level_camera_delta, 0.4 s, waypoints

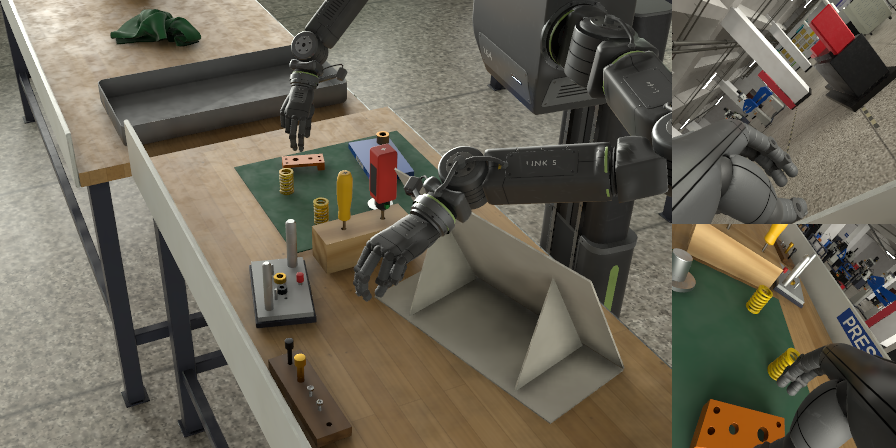R -82 1020 1839, -1 100 -4, -28 -5 -96, 54, tips 12 6 105, 20 73 106, 5 73 106, -8 34 56, -17 33 50. L 45 794 1008, -31 91 -26, 70 41 59, 18, tips 13 -24 105, 20 -55 106, 5 -55 106, -8 -34 55, -18 -33 50. Base. Camera 1093, 0 56 83, 100 1 0

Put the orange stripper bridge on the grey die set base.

R505525500502495499501t500500500i500500500m500500500r500500499l500500500 L507503476497493502501t500501500m500500500r500500500l500500500 B500500500
